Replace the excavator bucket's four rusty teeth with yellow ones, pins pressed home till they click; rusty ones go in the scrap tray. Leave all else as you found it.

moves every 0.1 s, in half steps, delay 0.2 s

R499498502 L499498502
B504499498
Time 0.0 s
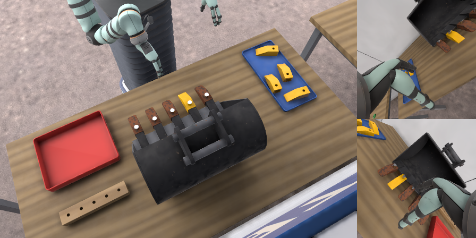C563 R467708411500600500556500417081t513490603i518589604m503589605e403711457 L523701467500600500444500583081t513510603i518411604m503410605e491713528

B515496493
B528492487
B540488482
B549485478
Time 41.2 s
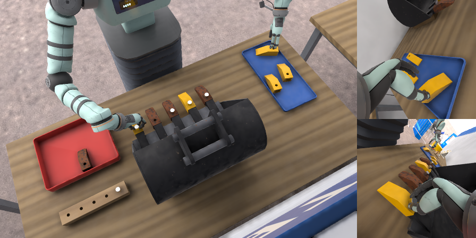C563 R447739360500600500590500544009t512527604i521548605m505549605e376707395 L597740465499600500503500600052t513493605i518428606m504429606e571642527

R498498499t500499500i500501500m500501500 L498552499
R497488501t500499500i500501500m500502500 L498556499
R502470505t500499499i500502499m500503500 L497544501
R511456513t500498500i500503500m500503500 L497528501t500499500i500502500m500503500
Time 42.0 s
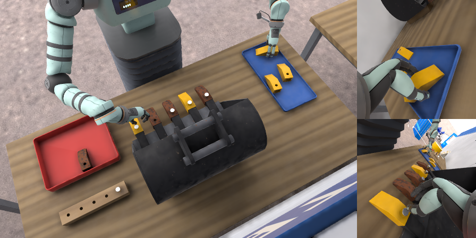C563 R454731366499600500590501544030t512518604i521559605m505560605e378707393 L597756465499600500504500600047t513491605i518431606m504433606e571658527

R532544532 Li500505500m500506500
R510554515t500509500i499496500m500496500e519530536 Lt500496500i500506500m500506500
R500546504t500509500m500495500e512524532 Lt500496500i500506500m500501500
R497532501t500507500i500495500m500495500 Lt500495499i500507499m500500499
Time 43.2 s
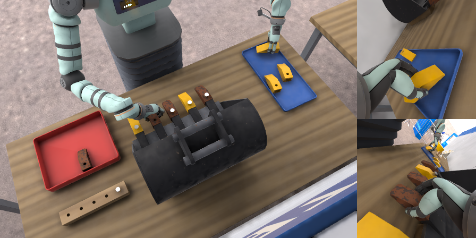C563 R463745374500600500590500544034t513516605i520562605m506562605e384714401 L597747465500600501505499600033t513486605i518441605m503441606e572649527

Rm499490497 L423452461500518500500
R496498503 L401468451499520502500
R493498508 L394474447499522502500
R492498514 L397474447500522500500
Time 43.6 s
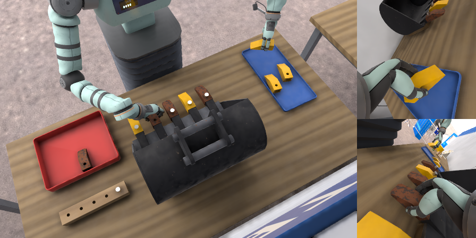C563 R462746374500600500590500544033t512517604i520562605m505562605e384714401 L581737456500600501517499599033t513486605i518441605m503441606e572638524

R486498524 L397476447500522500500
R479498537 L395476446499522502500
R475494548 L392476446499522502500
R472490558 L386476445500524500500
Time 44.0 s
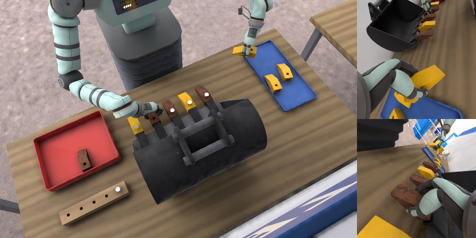C563 R460746378500600500590500544033t511517604i519562605m505562605e381715404 L559733444500600501533499594033t513486605i518441605m503441606e575639518

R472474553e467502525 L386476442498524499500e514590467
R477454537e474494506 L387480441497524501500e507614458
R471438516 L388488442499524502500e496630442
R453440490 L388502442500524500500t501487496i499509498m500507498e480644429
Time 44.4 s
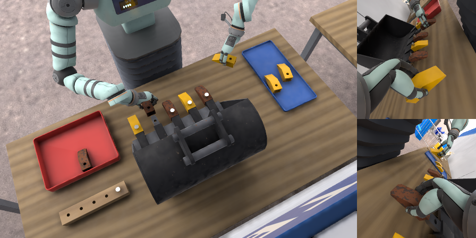C563 R455741389500600499590500544033t513517604i520562605m505562605e373716409 L534729431500600500550500587015t513474603i518449603m503445604e577658510

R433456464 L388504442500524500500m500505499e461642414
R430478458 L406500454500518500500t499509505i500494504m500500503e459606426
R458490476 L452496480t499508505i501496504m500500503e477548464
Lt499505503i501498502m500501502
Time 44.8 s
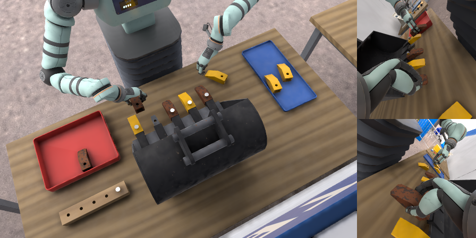C563 R442733383500600500590500544033t513517604i520563605m505562605e363709406 L511730418500600501564499577000t513465601i517454603m503451603e571686494

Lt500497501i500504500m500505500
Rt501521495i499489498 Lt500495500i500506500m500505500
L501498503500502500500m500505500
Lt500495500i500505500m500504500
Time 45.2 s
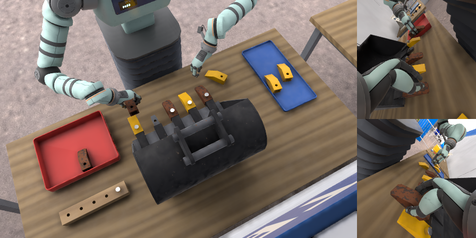C563 R441733383500600500590500544033t513517604i520563605m505562605e362708406 L510730418500600500564500577002t513468604i518453606m503454605e570688493

Lm500501500
L506496506500498500500t500499499i500502499
R498492503 L527492517500494500500t500508500i500492501m500490501e498500536
L554490530500490500500t500521501i500480501m500478501e503488564
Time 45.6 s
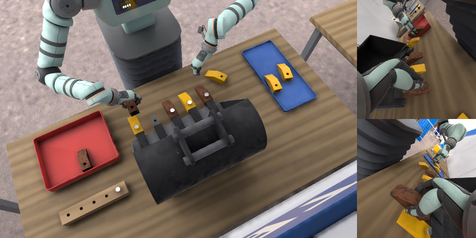C563 R441733382500600500590500544033t512517605i520562605m505562605e362708406 L510730418500600501565499576000t513466605i518457606m503457605e570687493

L580494545499484502500t500526500i500474500m500476500
R501494503 L591504551499482502500i500480499m500484499
L577520543500486500500m500490499
L552538529500490500500
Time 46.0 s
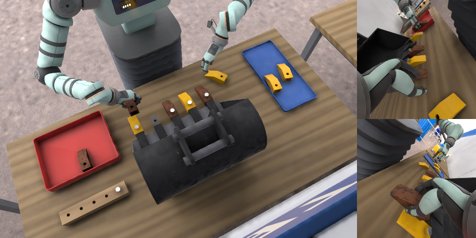C563 R441732383500600500590500544033t512517605i520562605m505562605e362708406 L526729427499600500556501583044t513489605i518433606m503433606e571680511

L524550514
L506554506501498498500e489522503
L501544503
Rt500521494 L499532502
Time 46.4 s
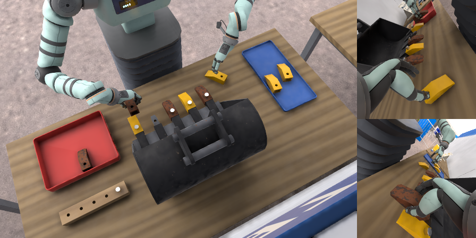C563 R441732382500600500590500544033t512517605i520562605m505562605e362708406 L533740431498600500552500585052t513493604i518429606m503428605e569681517

L498516503
L498504503
hold
hold
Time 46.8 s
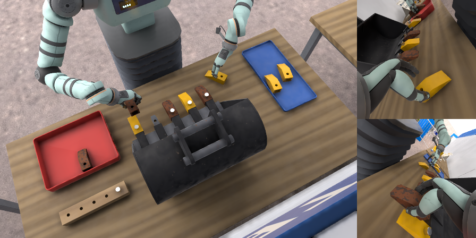C563 R441732382500600500590500544033t511517605i520562605m505563605e362708406 L534745431499600501552500586052t513493604i518429606m503428605e568684517

hold
hold
L499498502
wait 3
Rt503521495
hold
L501498503
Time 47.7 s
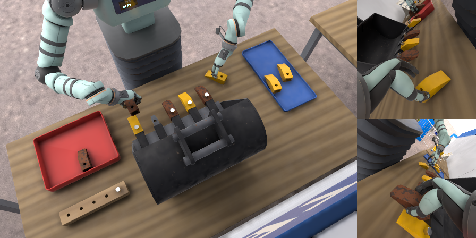C563 R441732382500600500590500544033t511517605i520562605m505563605e362708406 L533745431499600501552500586052t513493604i518429606m503428605e568684517

hold
hold
L496512503
L496526503498500499500
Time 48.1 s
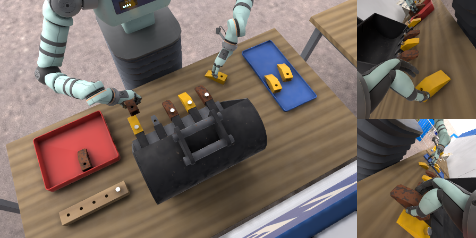C563 R441732382500600500590500544033t512517605i520562605m505563605e362708406 L534745431499600501552500586052t513493604i518429606m503428605e568684517

L496534503
L496538503t500496500i500501500m500503500
L498532503t500494500i500504500m500505500
L499520502t500494500m500505500
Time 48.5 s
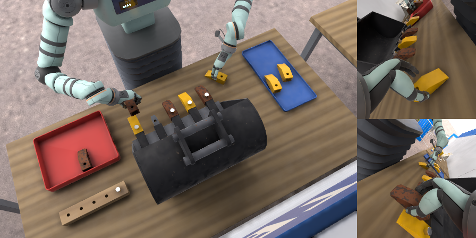C563 R441732382500600500590500544033t512517605i520562605m505563605e362708406 L533752431499600500552501586052t513493604i518429606m503428605e565689517

L499508502t500495500i500504500m500505500
L499502502t500496500i500505500m500505500
Lt500496500i500506500m500506500
Lt500499500i500506500m500505500
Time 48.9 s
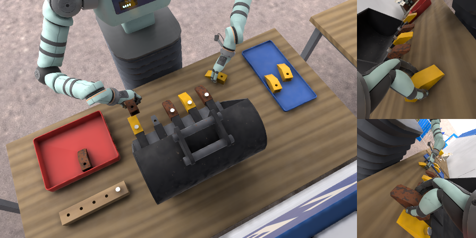C563 R441732382500600500590500544033t512517605i520562605m505563605e362708406 L533756431499600500552500586040t513486604i518433606m503435606e564690517

Lt500501500i500507500m500501500
Lt500496499i500504499m500502499
Lt501487498i499508498m500504498
Lt502479496i499512497m500507498
Lt502479495i499513496
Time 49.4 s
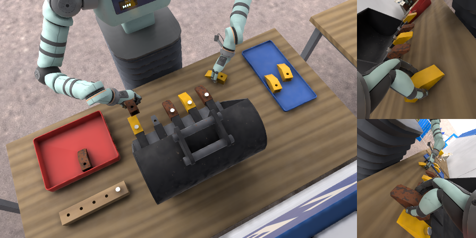C563 R441732382500600500590500544033t512517605i520562605m505563605e362708406 L533757431499600500552500586034t513484604i518439606m503438605e564690517

Lt502479495i500514496m500508498
L499492502
L499484502
L499466502e513480501
L499450502
L499452502
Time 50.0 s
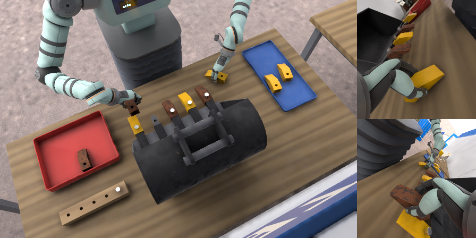C563 R441732382500600500590500544033t512517605i520562605m505563605e362708406 L533755431499600500552500586033t513484604i518439605m503439605e565688517

L499458502
L499472502
hold
L497494501
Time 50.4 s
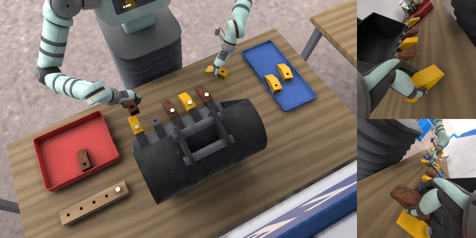C563 R441732382500600500590500544033t512517605i520562605m505563605e362708406 L533746431499600500552500586033t513484604i518439605m503439605e567684518

hold
R494494499 L497492501
R470494483 L496482500
R442496468 L488470498500502500500
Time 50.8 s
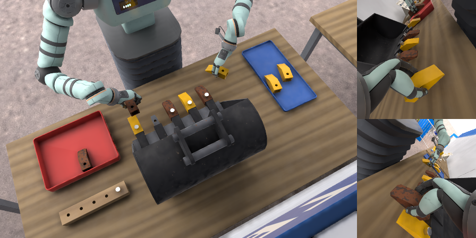C563 R441732382500600500590500544033t512517605i520562605m505563605e362708406 L533746431499600500552500586033t513484604i518439605m503439605e567684518

R416500457e457478515 L465464485500508500500
R397504451 L439466470500512500500
R387508452 L416472457500516500500
R384510458e455474523 L399478448498522499500e490548403
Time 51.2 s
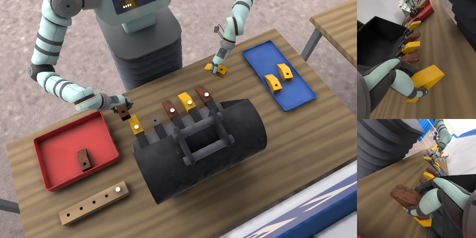C563 R427733374500600500590500544033t512517605i520562605m505563605e352703409 L528741428499600500555500583033t513484604i518439605m503439605e568686512

R384510462 L393482445500522500500e482546389
R385512463 L393482445500522500500e471542385
R392514464 L392480446500522500500e463534383
R403516468 L392480446499522502500e456526383
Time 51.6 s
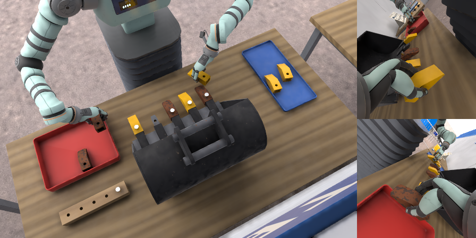C563 R401736364501600500590499544033t512517605i520562605m505563605e344698413 L506738416500600501567500574033t513484604i518439605m503439605e564697489

R429512476 L392482446499524502500e446518387
R455506486 L394482447499524502500e438510389
R480500495499500502500 L395480446497522501500e433500395
L399482448497520501500e426494403
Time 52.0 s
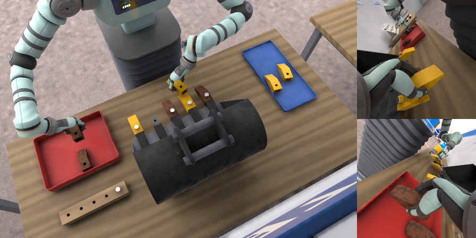C563 R382741357501600500590499544033t512517605i520562605m505562605e342695413 L482735403500600501580499560033t513484604i518439605m503439605e552701462

L407490452499520502500e426492419
L423500461499516502500e432496441
L453518474499510502500e450504470
L479534484e469510494
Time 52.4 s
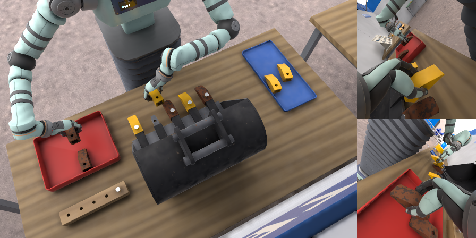C563 R381742357500600500590500544033t512517605i520562605m505562605e342695413 L460734391501600501588499547033t513484604i518439605m503439605e536700444

L497536489498502503500t500479495m501507498e481514505
L506532494e489514508
L506522497e494510506
Rt502521494m500491498 L504508500e496504503
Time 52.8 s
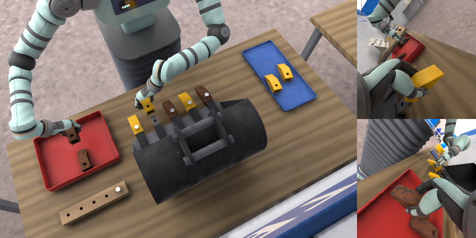C563 R381741357500600500590500544033t512517605i520562605m505562605e342695413 L455742387500600501590500543033t512484604i518439605m504439605e531702444

L503500502e497500501
Le498498499
Lt502479495i499513497
hold
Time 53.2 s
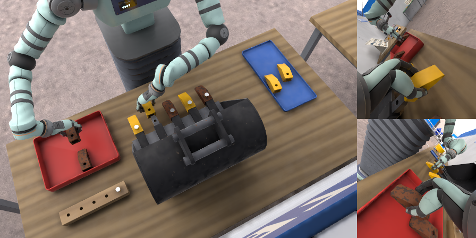C563 R381741357500600500590500544033t512517605i520562605m505563605e342695413 L456745386500600500590500543033t512484604i519439605m504439605e530703445

R501496503
R501518503 L502492501499496497500
R501540503 L504492497499494497500
R503548504 L507492492500496500500
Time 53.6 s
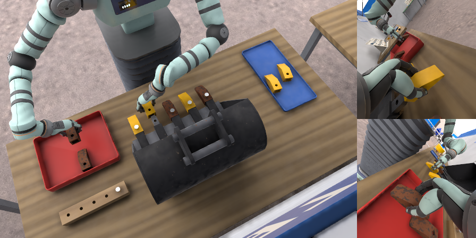C563 R381742357500600500590500544033t512517605i520562605m505563605e343696413 L456745386500600500590500544033t512484604i518439605m504439605e530703445

R503544504 L511494485t503478495
R500528504 L513494477500498500500
R500514504t502516496i499492498m500492498 L516492472
R501504503t500505499i500497499m500497499 L517492470
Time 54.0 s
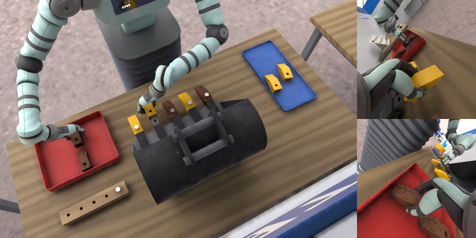C563 R381754357500600501590499544033t512518605i520563605m505563606e347701414 L457745383501600501589499546033t513484605i518439605m504439605e530702443

Rt500499500i500501500m500501500 L516494472e501480478
R501496503t500499500i500501500 L515494477e504478477
R501490503t500499500i500502500m500502500 L514494480e503482483
R501472503t500498500i500502500m500503500 L510494487e500486488
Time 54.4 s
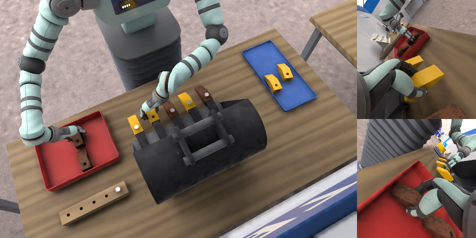C563 R381756357500600500590500544036t512516605i520564605m505564606e347702414 L461745376501600501588499547033t513484605i518439605m504438605e530698439

R501452503t500494500i500505500m500506500 L506494494
R500434504t501493500i500505500
R503424504t501495500i500503500m500502500 L503494499
R502436501t501498500
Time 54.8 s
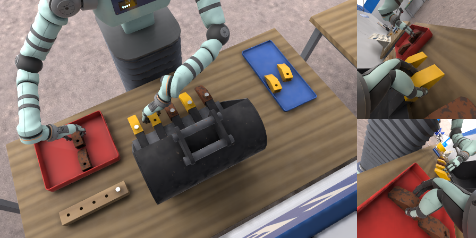C563 R381748357500600500590500544044t512512605i520568605m505569606e343697414 L462745373501600501588499547033t513484605i519439605m504438605e530697438

R500456500
R502474501e497494498
hold
R501496503
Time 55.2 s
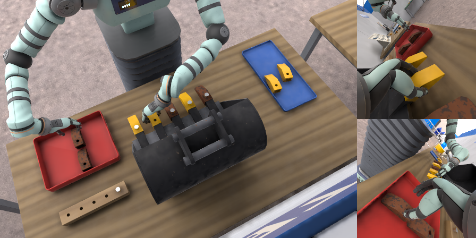C563 R381736357500600500590500544049t513509605i520569605m505570606e340692412 L462745373500600501588499547033t514484605i519439605m504438605e530697438

hold
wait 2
R503496502
hold
hold
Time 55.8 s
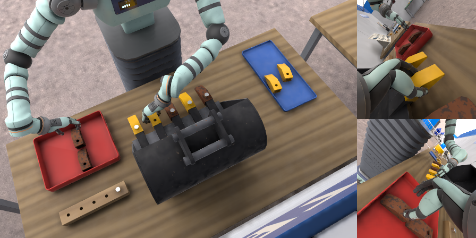C563 R381736357500600500590500544049t513509605i520569605m505570606e340692412 L462745373500600501588499547033t514484605i519439605m504438605e530697438

hold
L501494503500500500500
hold
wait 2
L501494503
